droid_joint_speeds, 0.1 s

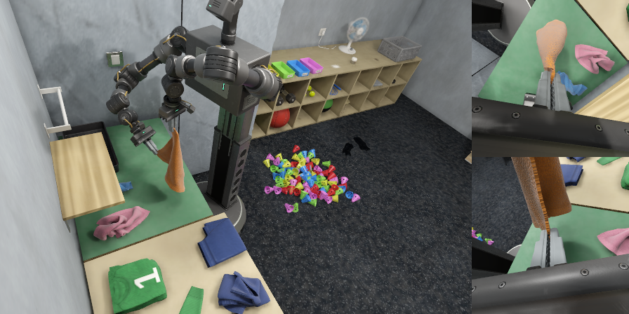R joints 37 36 -54 104 -60 3 36, 412 -63 1020, -11 82 -56, 99 13 0, 3. L joints 123 4 -111 120 -58 19 -59, 400 41 1227, 0 0 -100, 100 10 0, 3. Torso joints 935. Base. Camera 1062 803 2058, -61 -39 -69, -64 75 15

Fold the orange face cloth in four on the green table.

[0.01, 0.12, 0.03, 0.28, -0.03, -0.26, 0.22, 1.00, -0.04, 0.00, 0.09, -0.01, -0.09, 0.00, 1.89, 1.00, -0.001, 0.000, 0.000, 0.00]
